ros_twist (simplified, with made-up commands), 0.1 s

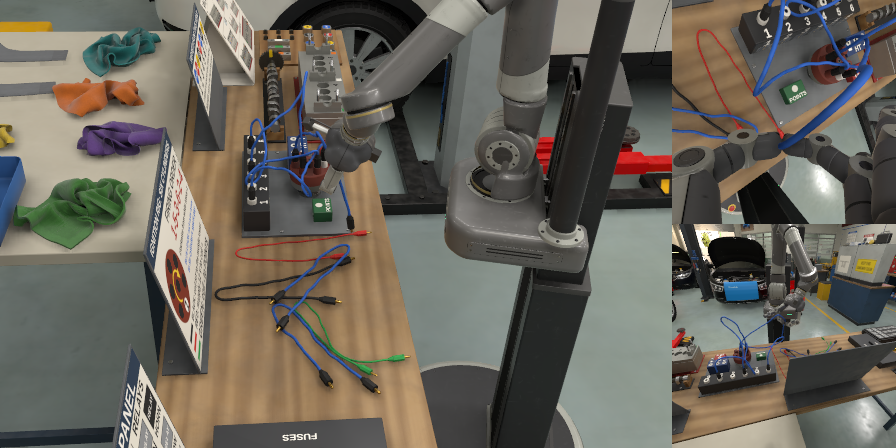R 411 51 221, 27 -46 -85, -24 -88 40, 0, tips 0 -13 157, 30 105 172, 0 7 159, -30 95 176. Base. Camera 198 1501 1171, 11 -79 -60, -99 -17 3

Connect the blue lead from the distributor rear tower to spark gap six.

twist: {linear: {x: -0.030, y: 0.008, z: -0.013}, angular: {x: 0.14, y: 0.15, z: -0.18}}
gripper: {position: 0.000}
thumb: {thumb_x: 0.000, thumb_y: 0.000, thumb_z: 0.000}
index: {index_x: 0.000, index_y: 0.000, index_z: 0.000}
middle: {middle_x: 0.000, middle_y: 0.000, middle_z: 0.000}
ring: {ring_x: 0.000, ring_y: 0.000, ring_z: 0.000}
cmd_vel: {linear: {x: 0.000, y: 0.000}, angular: {z: 0.00}}
